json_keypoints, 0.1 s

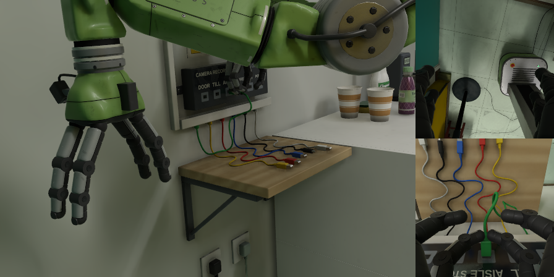R 578 -274 185, -1 0 -100, 16 99 0, 38, tips 18 -27 131, 18 27 131, -18 10 143, -18 -8 143. L 379 405 168, 0 0 -100, 0 -100 0, 126, tips 18 74 147, 18 -74 147, -18 -74 147, -18 74 147. Base. Camera -25 765 353, 56 -79 -24, -82 -56 -7
{"right": {"points": [578.2, -274.2, 305.0, 572.8, -302.9, 185.0, 582.4, -245.9, 184.9], "thumb": [18.4, -27.3, 130.6], "index": [18.4, 26.5, 130.8], "middle": [-18.4, 10.0, 143.5], "ring": [-18.4, -7.6, 142.9]}, "left": {"points": [379.2, 404.9, 287.5, 379.1, 331.8, 167.5, 379.2, 477.9, 167.5], "thumb": [18.4, 74.0, 146.6], "index": [18.4, -74.1, 146.5], "middle": [-18.4, -74.1, 146.5], "ring": [-18.4, 74.1, 146.5]}, "base": [0.0, 0.0, 0.000]}

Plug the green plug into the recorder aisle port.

{"right": {"points": [584.9, -275.9, 305.7, 579.9, -304.8, 185.8, 589.5, -247.9, 185.6], "thumb": [18.4, -27.1, 130.0], "index": [18.4, 26.8, 130.9], "middle": [-18.4, -6.3, 135.4], "ring": [-18.4, 8.3, 134.8]}, "left": {"points": [380.5, 404.7, 287.1, 380.2, 331.5, 167.2, 380.3, 477.6, 167.1]}, "base": [0.1, 0.0, 0.000]}
